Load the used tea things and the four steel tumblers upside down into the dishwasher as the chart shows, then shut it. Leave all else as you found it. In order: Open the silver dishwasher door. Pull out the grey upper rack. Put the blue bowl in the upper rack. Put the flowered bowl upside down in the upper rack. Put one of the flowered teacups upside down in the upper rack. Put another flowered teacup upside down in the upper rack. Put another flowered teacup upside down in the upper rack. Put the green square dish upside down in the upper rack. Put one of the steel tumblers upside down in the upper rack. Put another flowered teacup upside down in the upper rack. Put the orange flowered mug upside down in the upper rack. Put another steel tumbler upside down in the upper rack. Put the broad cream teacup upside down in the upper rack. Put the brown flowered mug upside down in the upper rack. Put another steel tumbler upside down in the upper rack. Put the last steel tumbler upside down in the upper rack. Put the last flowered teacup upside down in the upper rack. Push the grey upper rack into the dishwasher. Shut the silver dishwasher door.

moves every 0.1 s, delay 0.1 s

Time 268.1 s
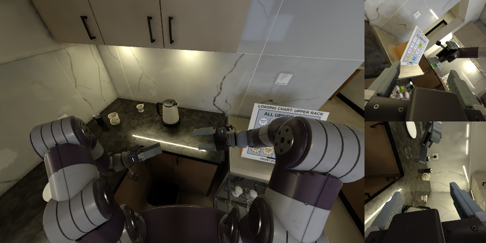C543 R516613337408533523468405507093e553544278 L475621333593494537524434429094e428559295 E500543

B502556468
B502561465
B503564463
B503563463
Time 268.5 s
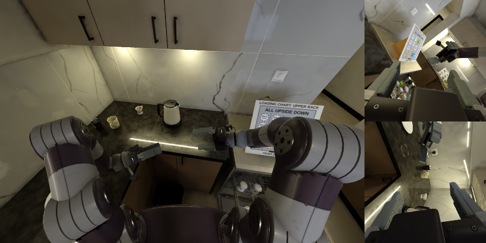C543 R516612337408533523468406507093e552544277 L475621333593494537524434429094e428559296 E500543

B502559466
B502553469
R501499499 B501543475
B501531482
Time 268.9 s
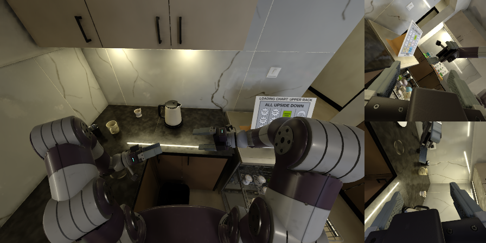C543 R517612337409533523467406507093e556544278 L476621333593493537523434429094e432559295 E500543

B500517490
hold
B500502500
B501503500
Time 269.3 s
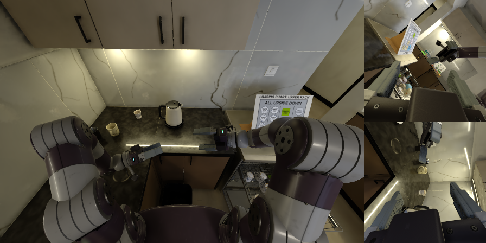C543 R518612336409533523467406507093e557544278 L477621333593494537523434429094e433559295 E500543

B502505499
B502506498
B502508498
B503509498
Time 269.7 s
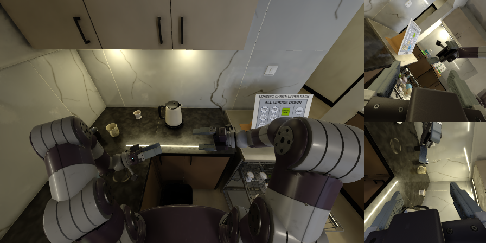C543 R516612337408533523468406507093e555544278 L476621333593494537524434429094e431559295 E500543

B503510498
B503510497
B503510497
B503509498
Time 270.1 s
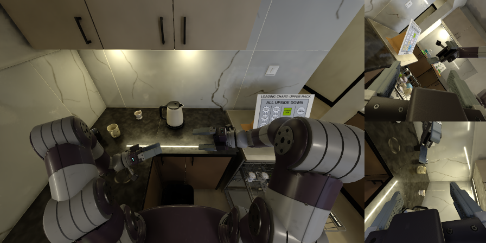C543 R516612337408533523468406507093e555544278 L476621333593494537524434429094e430559295 E500543

B502509498
B502508498
B502506498
B502504499
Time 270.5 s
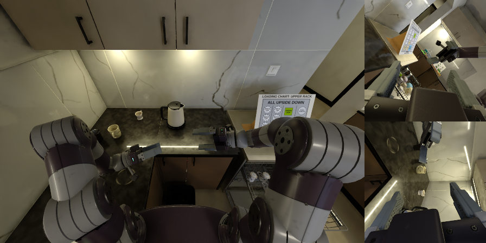C543 R516612337408533523468406507093e555544278 L476621333593494537524434429094e431559295 E500543

B501503500
hold
hold
hold
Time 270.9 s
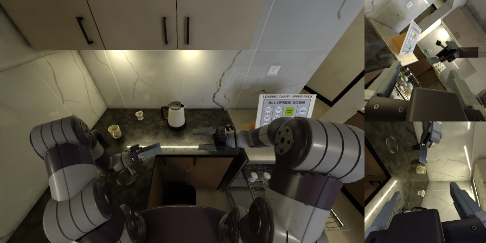C543 R516612336408533523468406507093e555544278 L476621333593494537524434429094e431559295 E500543

hold
hold
hold
hold
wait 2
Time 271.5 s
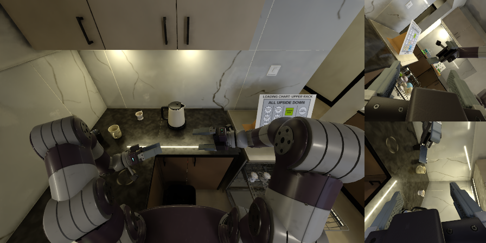C543 R516612337408533523468406507093e555544278 L476621333593494537524434429094e431559295 E500543

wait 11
L500500500501500501500
L497505505507498507500
L493510510514497514496
L489513514518496518500
L487514517519496520495
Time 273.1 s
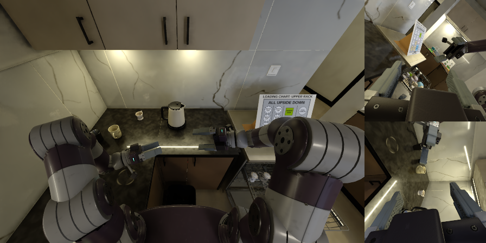C543 R516612337408533523468406507093e555544278 L474624336592501539533448422090e431559295 E500543

L486515519520496522500
L484516519520496523493
L482516519520497523500
L480516520519498523492
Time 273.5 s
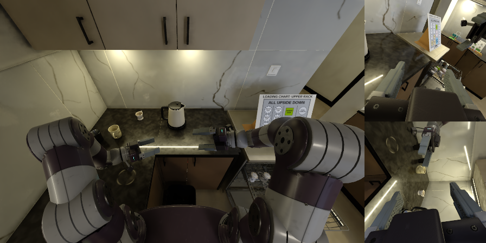C543 R516612337408533523468406507093e555544278 L467631344587516546548485414078e431559294 E500543

L478516521519498524500
L477516521518498524492
L476516520517498524500
L474516520517499525492
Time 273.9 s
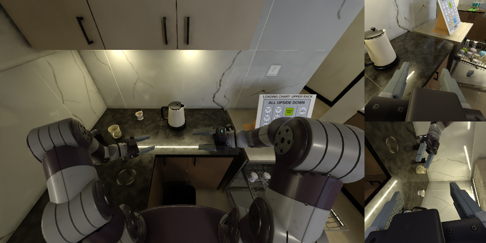C543 R516612337408533523468406507093e555544278 L458638353578531554548526416062e430560294 E500543

L472517521517500525500
L471517521516500526492
L469517520515500527500
L468516519514501527494
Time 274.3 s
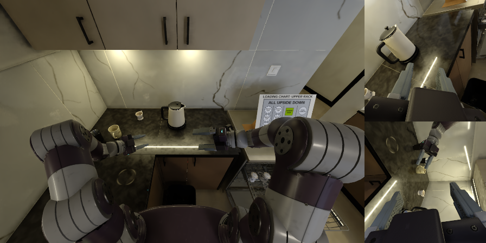C543 R516612337408533523468406507093e555544278 L446645363565543563531560427046e428562295 E500543

L467516519513502527500
L466516519512502527497
L464516518512502528500
L463516517511502529500
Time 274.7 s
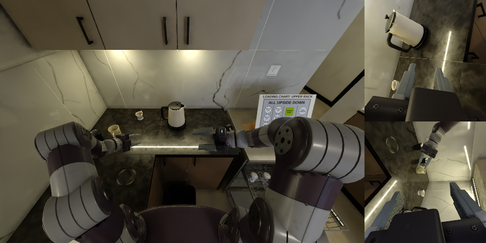C543 R516612337408533523468406507093e555544278 L433651370551551569505578438037e426566297 E500543

L462516516509503529500
L462516515508503529500
L461516514507503529500
L460516513506503530500
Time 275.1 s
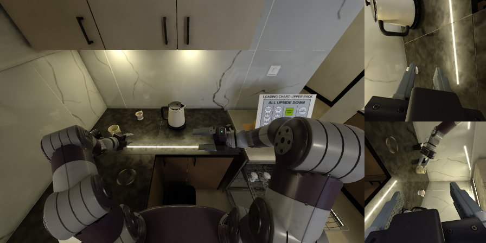C543 R516612337408533523468406507093e555544278 L417658377532558575469581450037e424571299 E500543

L460516512505504530500
L459516511504504530500
L458515510503504530500
L458515509501504530500
